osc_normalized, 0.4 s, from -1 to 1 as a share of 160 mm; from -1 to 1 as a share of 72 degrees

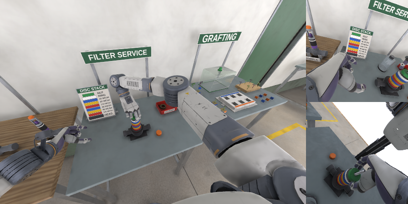R 558 -63 183, -1 2 -100, -96 -30 0, 49, tips 15 14 124, 24 79 125, 6 79 125, -10 40 66, -22 40 59. L 515 192 192, 26 -72 -64, -94 -33 -1, 49, tips 15 -3 124, 15 -90 126, 6 -43 74, -10 -40 66, -21 -39 60. Base. Camera 130 -28 650, 71 -26 -65, -34 -94 0

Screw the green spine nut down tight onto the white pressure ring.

[-0.005, -0.001, 0.005, -0.002, 0.004, 0.149, -0.03, 0.000, 0.000, 0.000, 0.000, 0.000, 0.000, 0.000, 0.000, 0.000, 0.000, 0.000, 0.000, 0.000, 0.000, 0.000, 0.000, 0.000, 0.000, 0.000, 0.000, 0.000, -0.01, 0.000, 0.000, 0.000, 0.000, 0.000, 0.000, 0.000, 0.000, 0.000, 0.000, 0.000, 0.000, 0.000, 0.000, 0.000, 0.000, 0.000, 0.000]
